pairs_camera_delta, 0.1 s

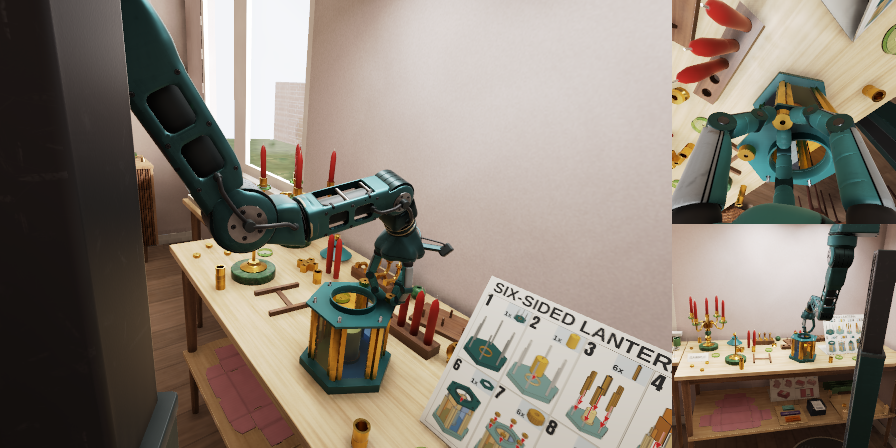R 116 150 738, -10 94 32, -64 18 -75, 18, tips 0 -19 152, 14 8 151, -15 9 152. Base. Camera 544, 9 -94 -33

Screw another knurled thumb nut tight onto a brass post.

position x=+1 y=-2 z=+1 rotation rx=-0.2 ry=+6.0 rz=+1.1 grip=-14 thumb thumb_x=+0 thumb_y=+14 thumb_z=-6 index index_x=-16 index_y=-10 index_z=-10 middle middle_x=+18 middle_y=-10 middle_z=-11 | base forward=+0 left=+0 turn_left=+0.0
